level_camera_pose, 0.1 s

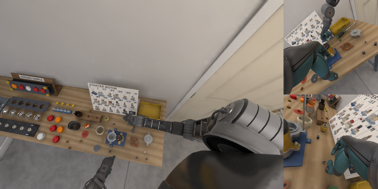R -120 979 192, -9 99 -12, -79 0 61, 10, tips 17 29 106, 18 65 108, 6 43 74, -10 40 66. L -196 854 -102, 0 100 0, -24 0 -97, 36, tips 15 -12 124, 16 -82 126, 6 -43 74, -10 -40 66. Base. Camera 1027, 0 90 43, 100 0 0
R470745298491599488421500561010t500500500i500500500m500500500r500500500 L451713225500600500476500403036t500500500i500500500m500500500r500500500 B500500500

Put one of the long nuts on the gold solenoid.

R469746298491599488421500561010m499500500
